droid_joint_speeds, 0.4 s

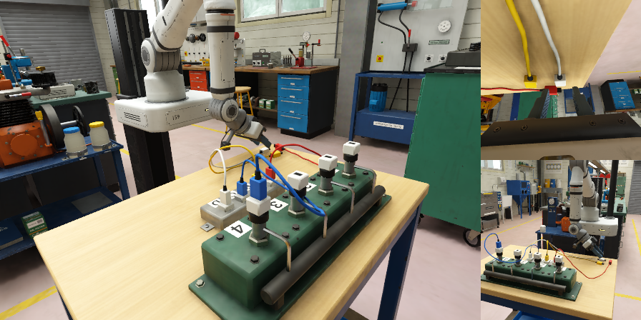R joints 5 51 132 90 48 -5, 417 135 39, 2 74 -67, -100 3 -1, 40. Torso joints 570. Base. Camera 1015 -579 357, -65 66 -38, 72 69 -5

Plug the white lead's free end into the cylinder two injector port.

[-0.03, 0.16, -0.06, 0.13, 0.03, -0.12, 0.69, 0.000, 0.000, 0.000, 0.000]
